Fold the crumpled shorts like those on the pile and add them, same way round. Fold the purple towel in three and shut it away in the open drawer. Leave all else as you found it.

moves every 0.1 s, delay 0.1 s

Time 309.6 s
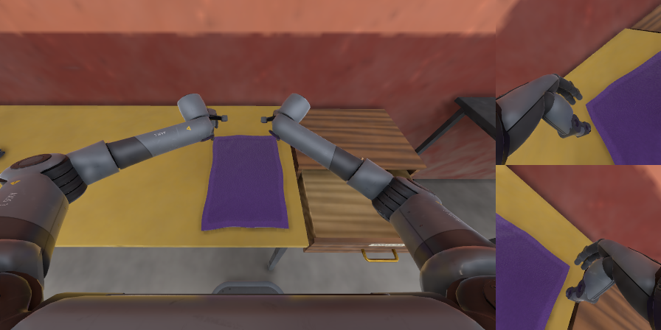C553 R529633394500600504499496600050t517513624i527580625m506581625r484580621e581592293 L463633394500600504500504400051t517487624i527419625m506419625r484420621e405576297 E500553

R494517515 L506517515
R494519514499500500500 L505519514499500500500
R494519513 L504519513
R495519511499500500500 L503519511499500500500
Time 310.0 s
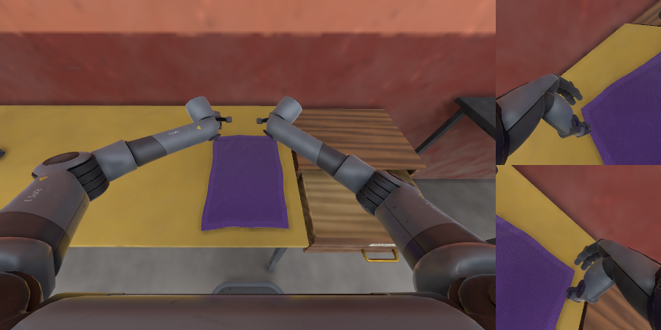C553 R526641401500600502499498600050t517513624i527580625m506580625r484580621e572591297 L465641400500600502500502400050t517487624i527420625m506420625r484420621e413579301 E500553

R496518509 L503518509
R497515508 L503516508
R498513507500500500500 L502514506500500500500
R498511505 L501512505
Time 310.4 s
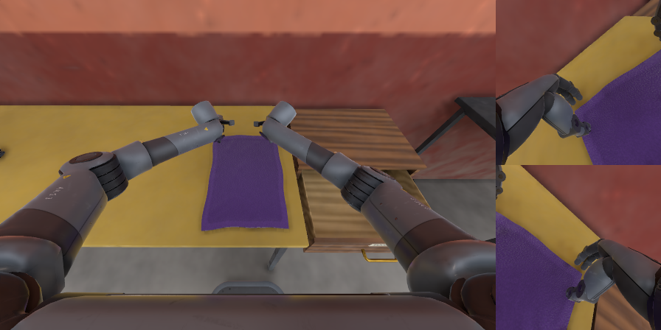C553 R524649405500600501499499600050t517513624i527580625m506580625r484580621e564591299 L467649404500600501500501400050t517487624i527420625m506420625r484420621e421582303 E500553

R499509503499500500500 L501509504499500500500
R500505502 L501505502
R500501501
hold
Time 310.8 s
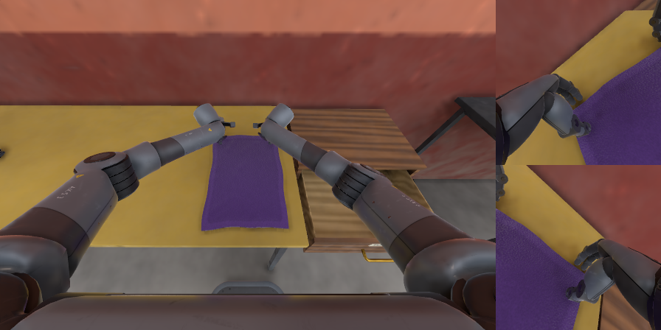C553 R524653406500600500499500600050t517513624i527580625m506580625r484580621e560590300 L467653406500600500500500400050t517487624i527420625m506420625r484420621e426583303 E500553

hold
R500502499 L499502498
R500504499 L499504497501499500500
R499505499 L500505497
